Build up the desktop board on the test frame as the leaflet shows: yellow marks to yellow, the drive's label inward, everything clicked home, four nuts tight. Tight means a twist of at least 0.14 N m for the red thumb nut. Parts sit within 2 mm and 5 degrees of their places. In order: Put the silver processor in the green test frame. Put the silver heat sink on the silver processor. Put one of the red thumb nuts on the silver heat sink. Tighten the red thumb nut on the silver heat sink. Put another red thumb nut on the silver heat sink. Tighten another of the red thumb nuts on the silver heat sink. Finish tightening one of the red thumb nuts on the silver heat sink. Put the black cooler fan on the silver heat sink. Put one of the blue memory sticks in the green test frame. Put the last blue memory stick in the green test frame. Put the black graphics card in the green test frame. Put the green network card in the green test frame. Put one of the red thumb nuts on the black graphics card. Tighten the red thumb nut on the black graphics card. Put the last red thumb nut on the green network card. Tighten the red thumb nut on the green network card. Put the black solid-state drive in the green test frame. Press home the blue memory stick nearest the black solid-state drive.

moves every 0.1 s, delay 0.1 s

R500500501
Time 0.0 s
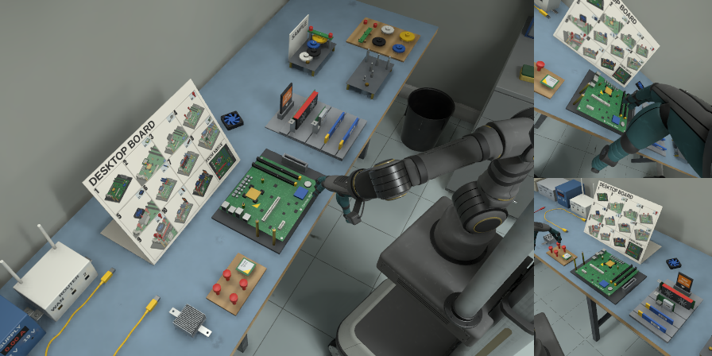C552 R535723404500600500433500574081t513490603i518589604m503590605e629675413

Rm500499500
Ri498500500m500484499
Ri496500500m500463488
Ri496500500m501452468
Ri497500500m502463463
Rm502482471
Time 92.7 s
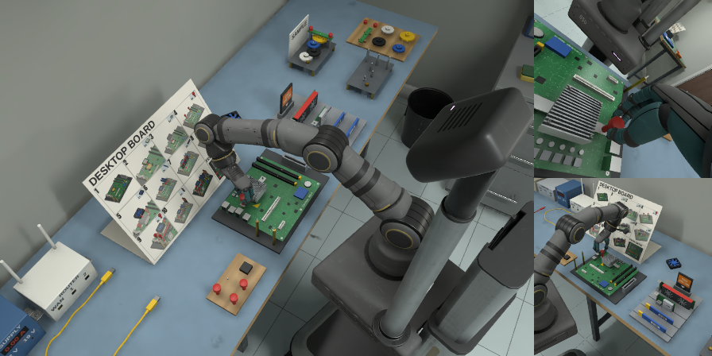C552 R482770444500600500564500423016t513525605i520554606m505553606e532706431

R501499501500553500500
R501499500500568500500t501510497
R500499500500575500500t502510497
R500499500500578500500
R500499501499579500500
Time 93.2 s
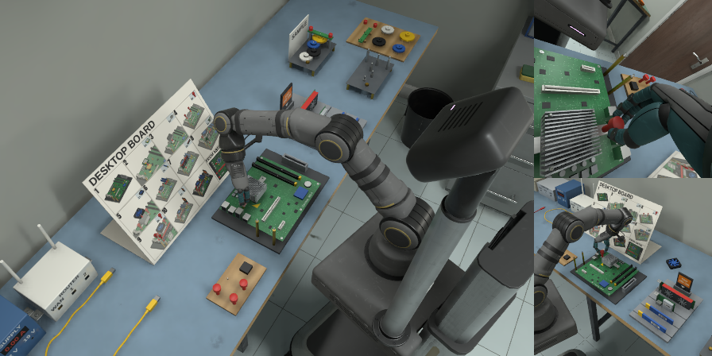C552 R482770444500600501507501400014t513526604i520553605m505553605e540697432

R500499501499579500500e540461471
R500499501499578501500m500496499
R501499501500578500500
R501499501500575500500
R501499501500568500500
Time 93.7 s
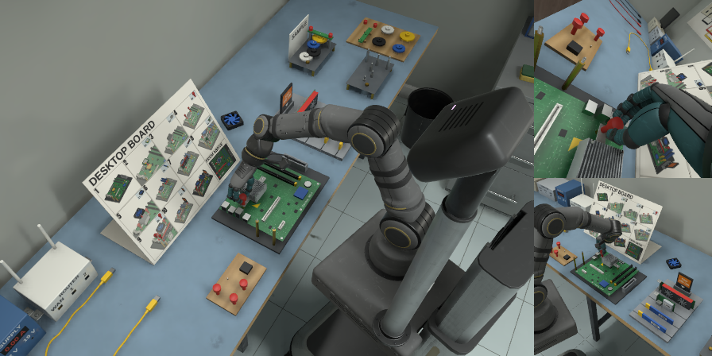C552 R482770444500600500417500444015t513524605i520552605m506551605e556682422

R501499501501560500500
R501500501501553500500
R500499501501545501500
R500499501501539502500
R499499500501535502500
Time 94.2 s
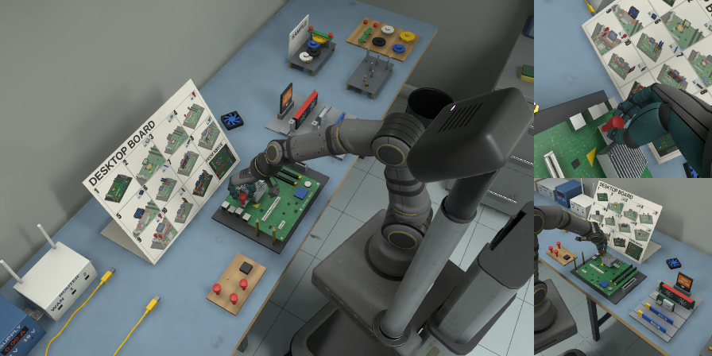C552 R482770444502600500403502522014t513526604i520553606m506553606e564677411

R499500500501534501500
R499500501500538500500
R499499501501544500500
R499498502502551500500e472518443
R499498502503560500500
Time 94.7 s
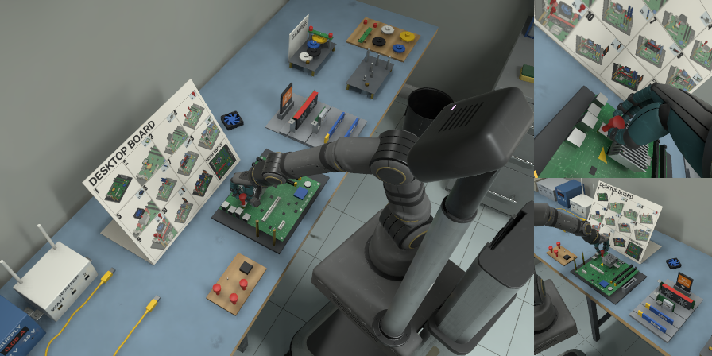C552 R482771444501600498425502566014t513526604i520553605m506553606e560678399

R499498502503568500500
R499498502502574500500
R499498501502577500500
R499499501501578499500
R499499500500578499500
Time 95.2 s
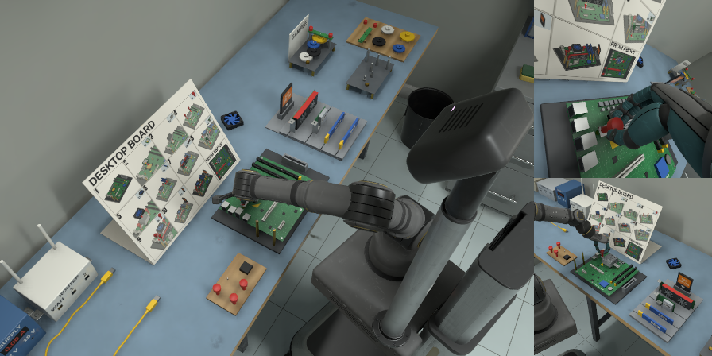C552 R482770444499600499503501600015t512524605i520552605m506551605e545691380

R499500500500578499500t504513497i499497499
R500500500500577499500
R500500500499559498500
R500500501499537498500t506513496
hold
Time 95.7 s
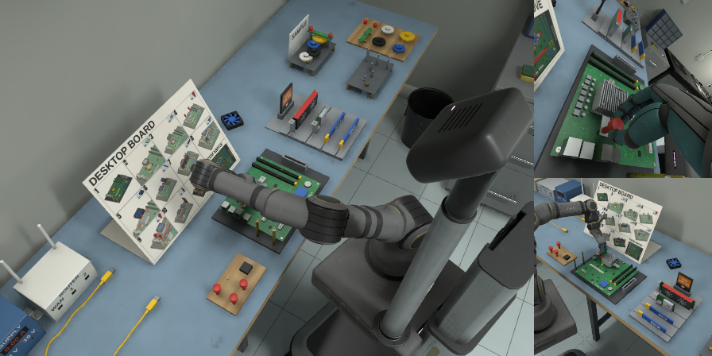C552 R482770444499600501586500551015t511525605i519552605m506552606e526708386

hold
hold
hold
R500500502499499500500t504510497
R500500502499495500500t501504499i500498499m500498499
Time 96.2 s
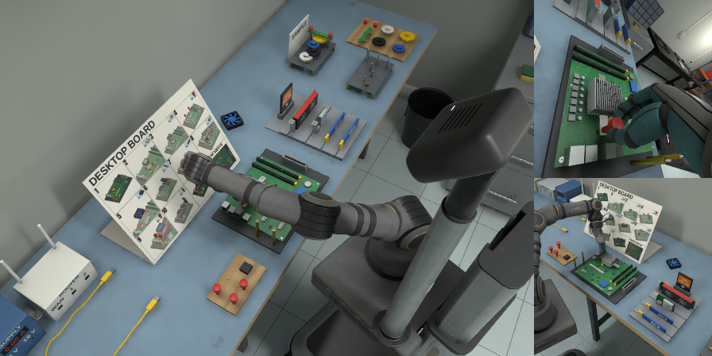C552 R482770444500600501593500538015t513525604i520553605m506553606e524711390

R500500502499482500500t500499500i500501500m500501500
R500500502499468500500t500499500
R500500501500456499500t500499500i500502500m500502500
R500500500500450499500t501498500i500503500m500502500
R501500500500448499500t500496500i500505500m500504500
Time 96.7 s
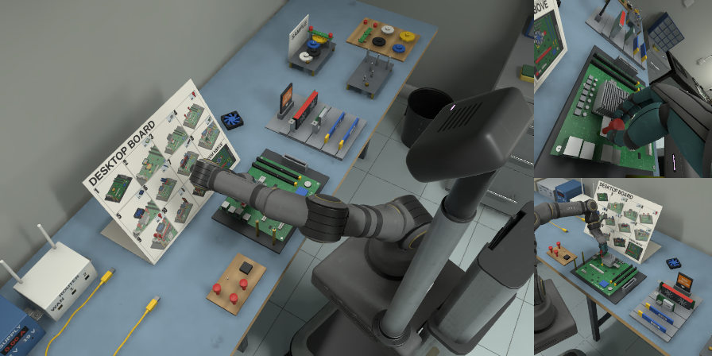C552 R482770444500600500576500565019t512523605i520554605m506554606e528707385

R501500500500450499500t500501500i500497500m500496499e532473481
R501500500500464500500m500494499
Rt500502500
Ri500495500
Ri500495500m500501500
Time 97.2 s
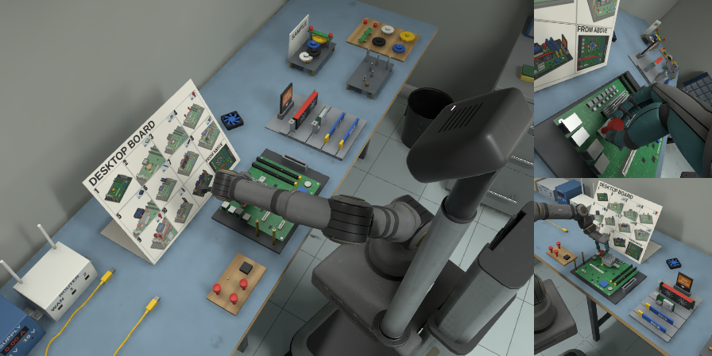C552 R482770444500600500534500594017t513522605i520552605m506552606e538698379

Ri500497500
R500500500500503500500t500506499i500499499m500497499
R500500500500517500500t501510498i499498499m499494498
R500500500500533500500
R500500501500545500500i499496499m499494498
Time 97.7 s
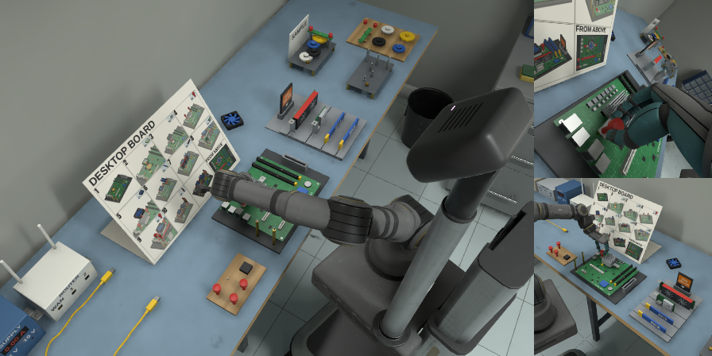C552 R482770444500600500541500591015t513524605i520551606m505552605e537698379

R501500501500551500500i499495498m500494498
R501500501500553500500
R500500500499551500500t501509497m500493497
R500500500499538499500t501511497i499495498
Ri499494498m500492497
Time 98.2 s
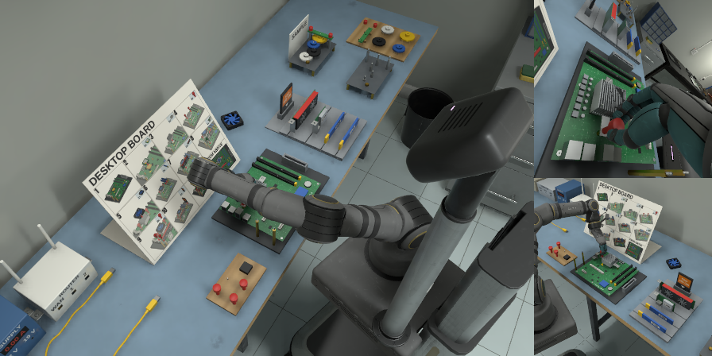C552 R482770444500600500588500547014t512525604i520551605m505552606e526709386

hold
R500499500500504500500
Rm499492497
hold
hold
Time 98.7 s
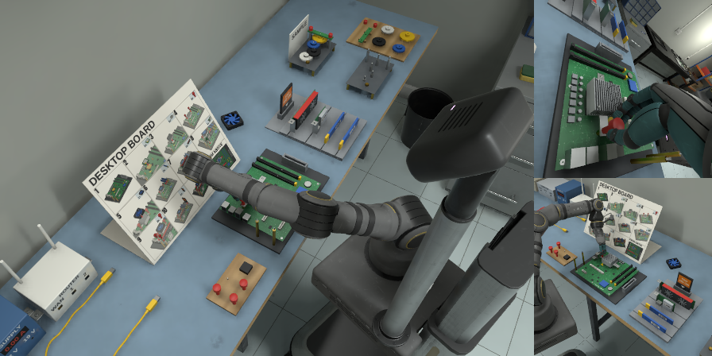C552 R482770444501600500594499534014t512525604i520551605m506552606e523712391

R500499501500499501500t501508498i499495499m500494498
R500499501500498501500t500503499i500498499m500498499
Rt500499500i500501500m500501500
R500500501500498500500t500499500i500501500m500501500
Rt500498500i500502500m500502500
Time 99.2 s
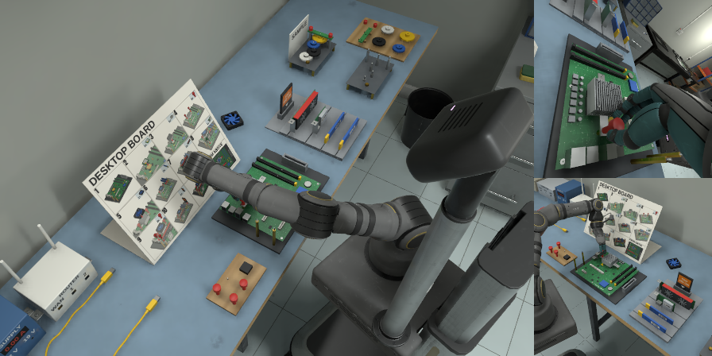C552 R482770444500600500594500535017t512524604i520552605m506554606e524711391

Rt500497500i500502500m500502500
Rt500495500i500505500m500506500
Rt500497500m500505499
R501499501m500503499
R501497501
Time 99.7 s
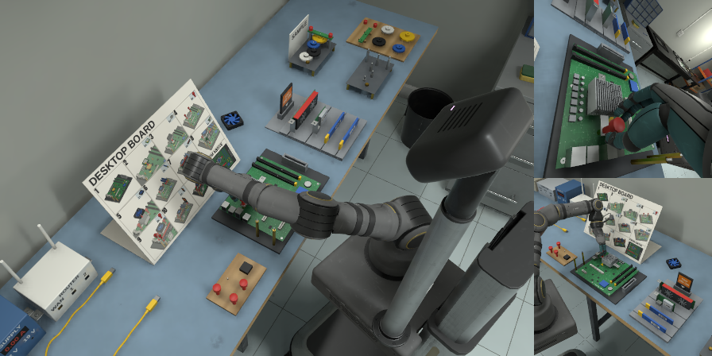C552 R482770444500600500593500536026t512520604i520557605m506559605e524711391

R501489500i500501500m500499500
R501481500
R501482501t501500500e504490505
R501488501e505487510
Re506485514
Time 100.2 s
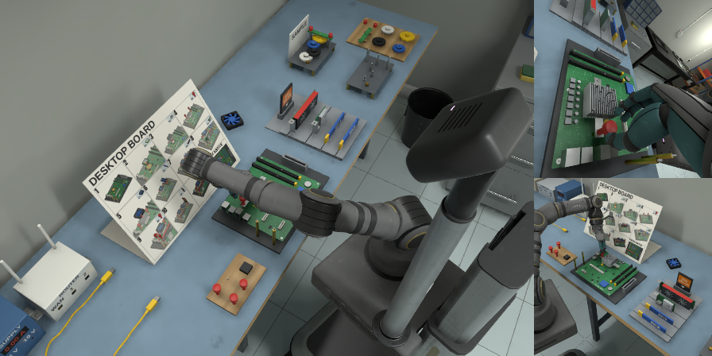C552 R482766444500600500593500536026t512520604i520559605m506559605e524710391

R500497500499499500500t500499500i500502500m500502500e508483516
R500490490500489500500e515476505
R501483478500477500500i500501500
R502485465500463500500
R503493456500453500500
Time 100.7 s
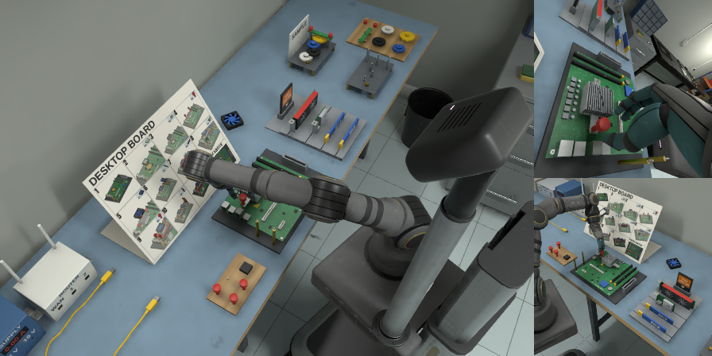C552 R482762440500600500588500548029t513519604i520560605m506560605e529702394

R503501450500447500500
R502506448500444500500
R502508447500443500500
R502509447500443499500
R503508446500443499500
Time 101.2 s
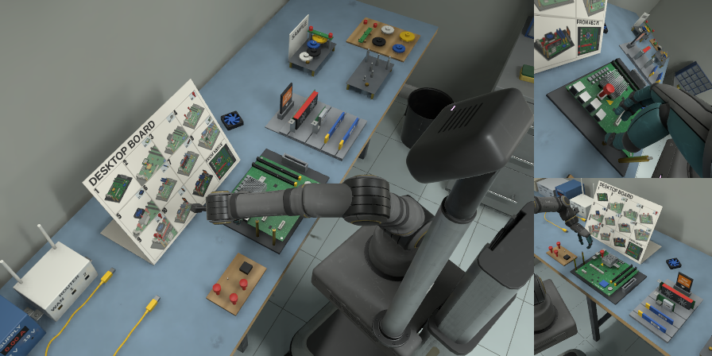C552 R482763421500600500536500593029t513519604i520560605m506560605e546689384

R503508446500443500500
R503508446499443500500
R502508447499443500500
R502509447499443500500
R503508448499444500500
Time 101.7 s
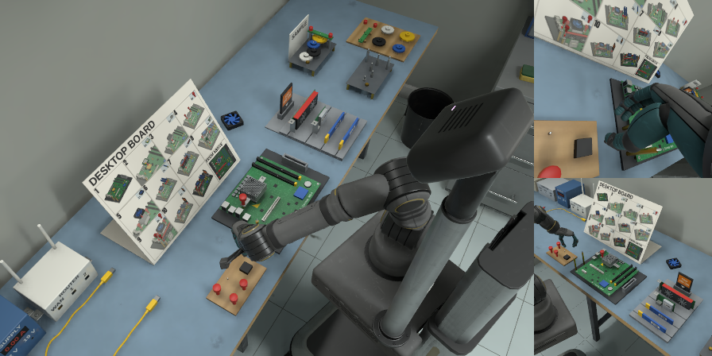C552 R483766401500600501461499592029t513519604i520560605m506560605e561680387

R503507452499449500500
R503506460500457500500
R502504473500471500500
hold
R501500495499493500500
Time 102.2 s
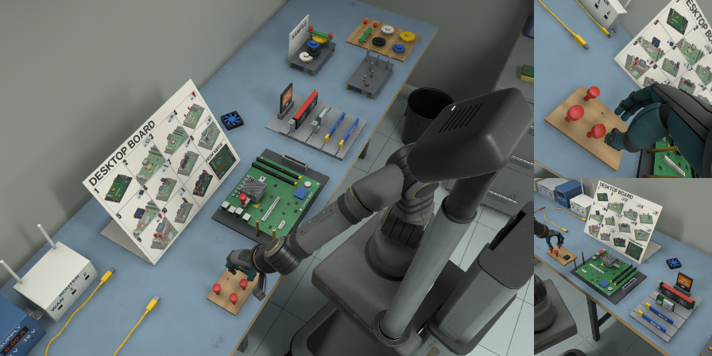C552 R484769384500600501416500555029t513519604i520560605m506560605e568677392

hold
R500499501
hold
R500500501
R500506502
R500514502
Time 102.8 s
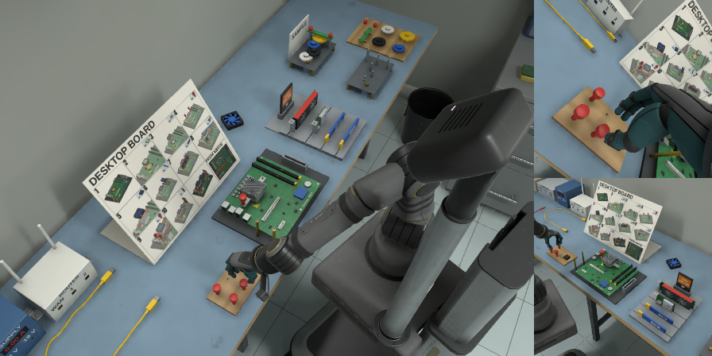C552 R484769383500600500414500551029t513519604i520560605m506560605e568677393

R500520502
R500521501t500502500i500497500m500498500
R501519501t500505500i500494500m500495500
R501514501t500505500
R501509502t500505500i500494500m500495500
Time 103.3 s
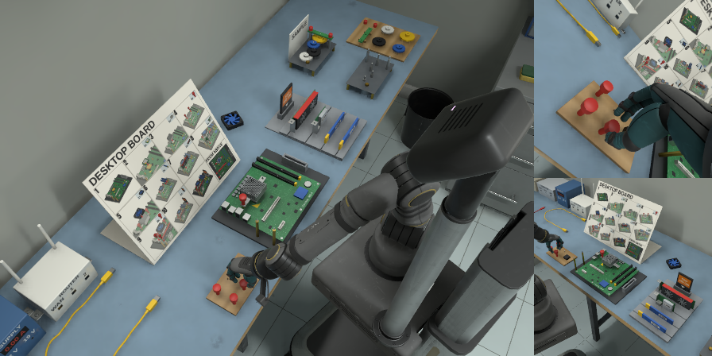C552 R484776383500600500414500552023t513521604i520556606m506558605e565678389

Rt500504500i500494500m500495500
Rt500504500i500494500m500495500
R500500501t500499500i500499500m500495500
Rt500505499i499497499m500499499
Rt501511497i499496498m500497498
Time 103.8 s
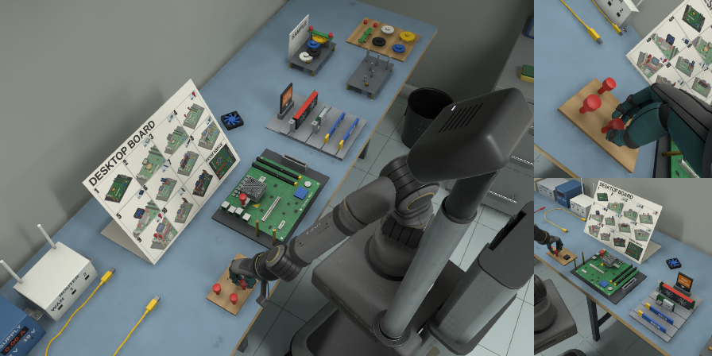C552 R484778383500600500414500552016t513523605i520551606m506552606e565679388

Rt501514496i499495498
Rt501510497
R500499501t501510497i499494498m499495498
R500490502
R500479503500499500500t501510497
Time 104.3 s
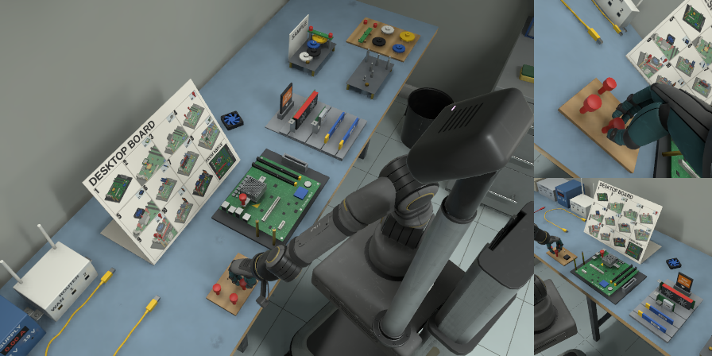C552 R484778383500600500414500552014t513525604i520551605m505553605e565679387

R502467515500488500500t501511497
R504460529500475500500
R507458545500462500500i499493498e539490570
R508459554500454500500t501513496m500494498e541499587
R509462560500448500500i498492498m500493498e539516607
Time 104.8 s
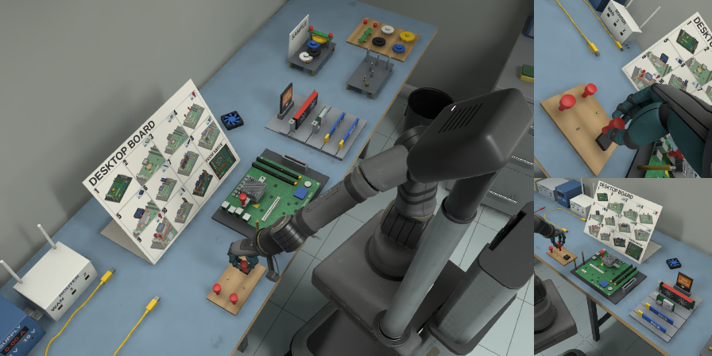C552 R485765392500600500404500528014t513525604i521551605m505553605e573675401

R509466563500444500500i498493498e533538622
R510473566500441499500e523562626
R510481567500439499500
R510492567499438499500
R510502567499438499500
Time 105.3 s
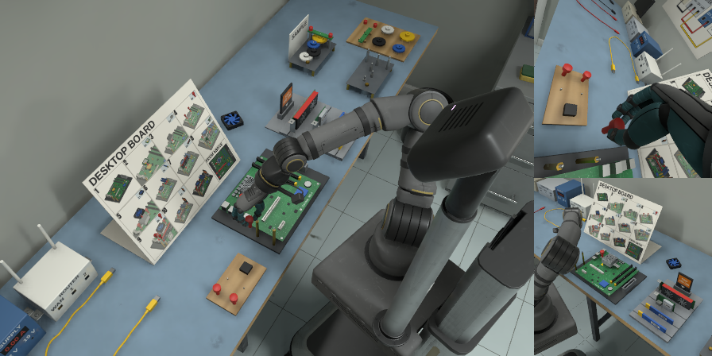C552 R488752416500600501410500456014t513525604i520551606m505553605e585689445

R510511567499439499500
R510515568500439500500e465554528
R510517568500439500500e458532512
R511516568500439500500e451514500
R510516568500439500500e445505491
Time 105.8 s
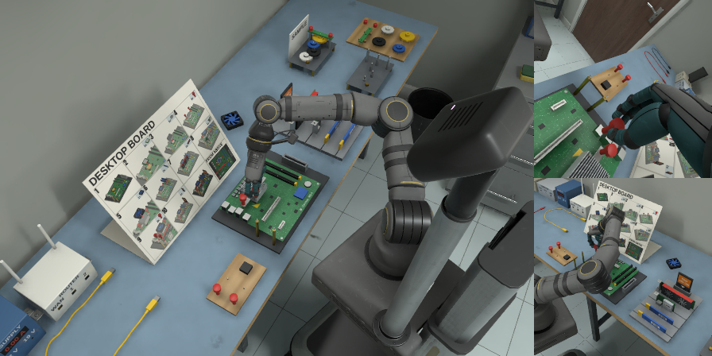C552 R492756442500600500470500405014t513525604i520551606m505553605e576716465

R510515567501440500500e442501485
R508518557501449500500e449503484
R507522544501461500500e461504486
R505520528501476500500e475503490
R503512515501487500500e487501494
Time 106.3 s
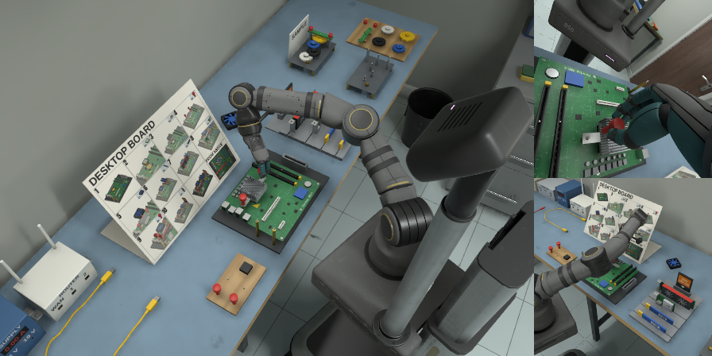C552 R495765463500600498537498407014t513525604i520551606m505553605e557718461

hold
hold
hold
R500499501501500500500
hold
R501500501
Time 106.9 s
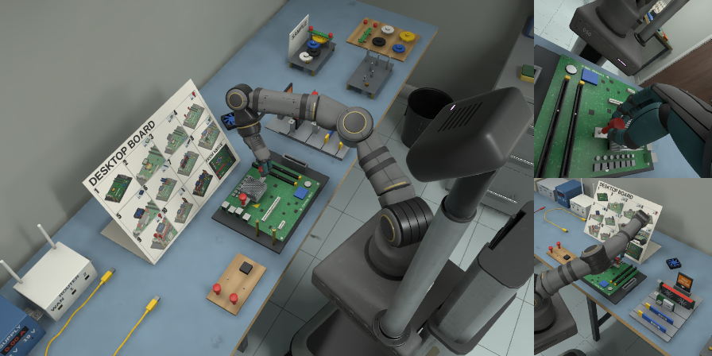C552 R496767466500600500544500410014t513525604i520551606m505553605e554719460

R501502500
R501504500
R501506500
R500506501
R500506501
hold
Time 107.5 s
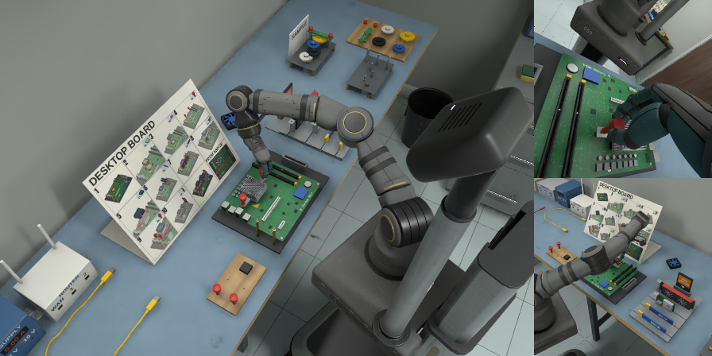C552 R496769466500600500544500410014t513525604i520551606m505553605e554719460

hold
hold
R499500500500501500500
R499499501500506500500
R498499501501525501500t501512497m500494497
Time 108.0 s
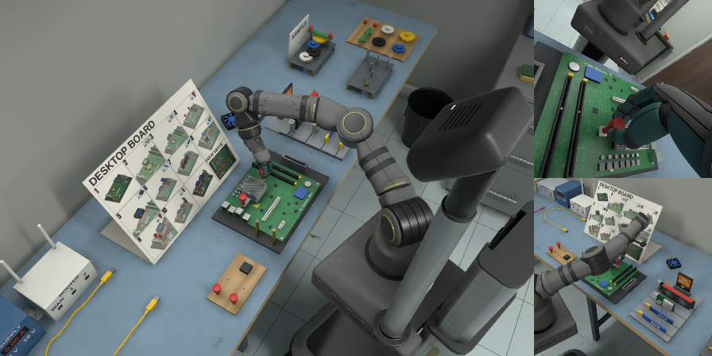C552 R496770466501600500544500410014t513525604i520551606m505552605e554720460

R499499501501547501500
R499499501501565501500t500511497
R499499501500574500500e563473505
R499499501499578500500
R499499502499579501500
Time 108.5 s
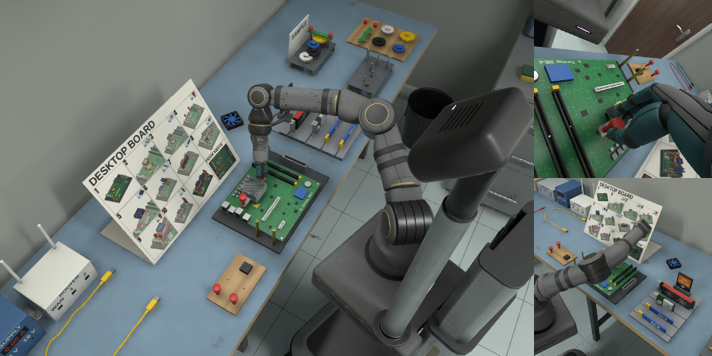C552 R496770466501600502479502402014t513526604i520551606m505553605e567715463

R499499502499579501500e554451473
R499499502499579501500
R499500502499580501500t499511497m500495498
R500500502500579501500
R500501502500574501500
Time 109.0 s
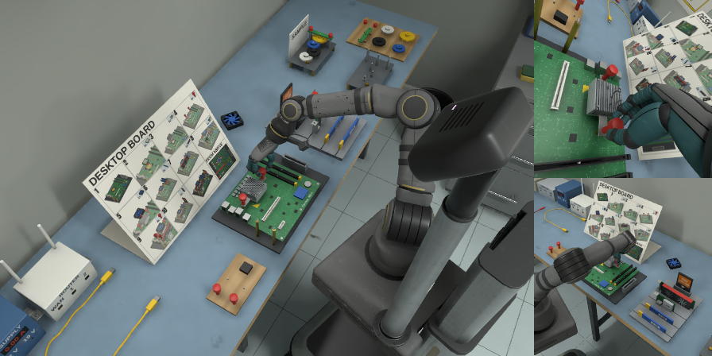C552 R495770466502600500405502469014t513524605i520550606m506552605e586697453

R501501502501567501500i499495498
R501501503501559501500
R501499503501549502500
R501498503501540502500
R502498502501534502500t503512497
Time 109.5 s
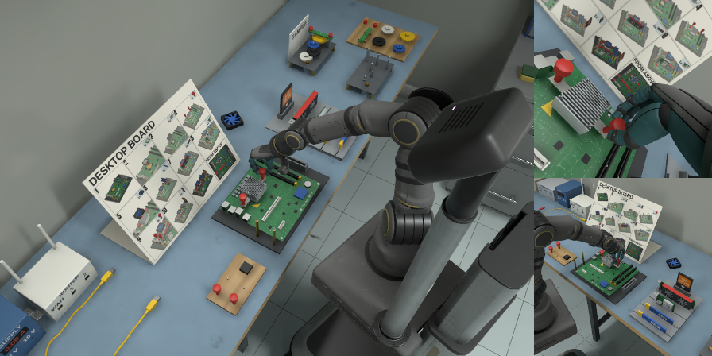C552 R495770466502600499413502549014t511524604i520550605m506552604e574678425

R501498502500532501500
R501499502500534500500
R501499502501544500500e492503507
R501499502501556500500e488508520
R500499503502567500500e481516538
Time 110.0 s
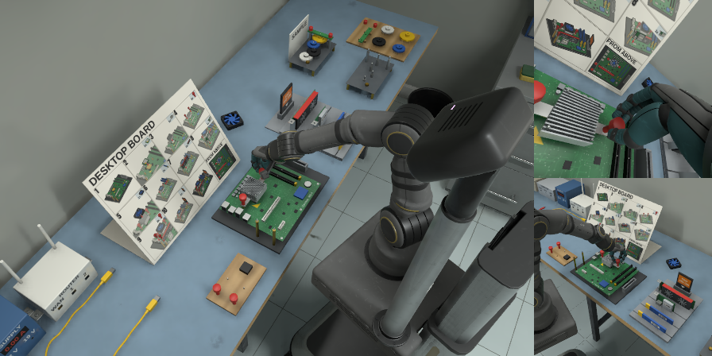C552 R495770466501600498445502583014t512526604i521551605m506553605e570677418

R500499503502574501500e474527553
R500499502502577501500e467539562
R500498501502579501500e463550564
R501499501501579500500e461558558
R501499501500577499500e462562550
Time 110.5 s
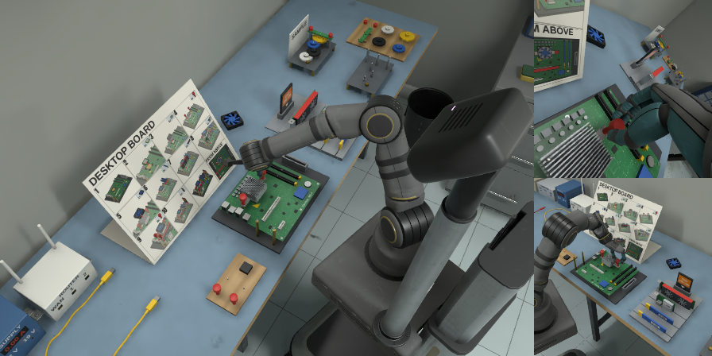C552 R495770466499600500537501593014t511525605i520550605m506553605e560687436

R502499500499559498500
R502500500499536498500t505512497
hold
hold
hold
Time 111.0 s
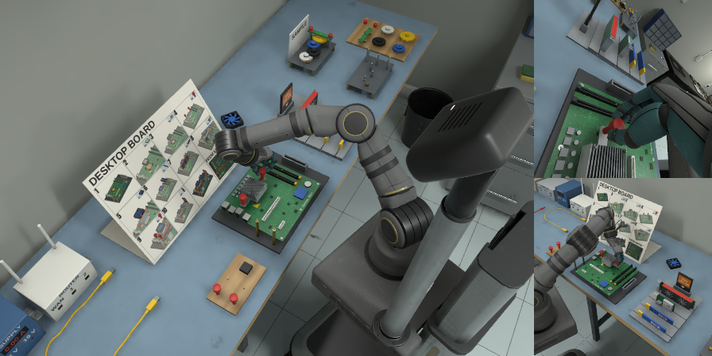C552 R495770466500600500584500554014t512525605i520550605m506553605e551702448

hold
R501499500500499500500t503509498i499496499m499495499
R500500500500495500500t501504499i500498499m500498499
R500500500500475500500t500499500i500501500m500501500e514492502
R500500501500453500500i500501500
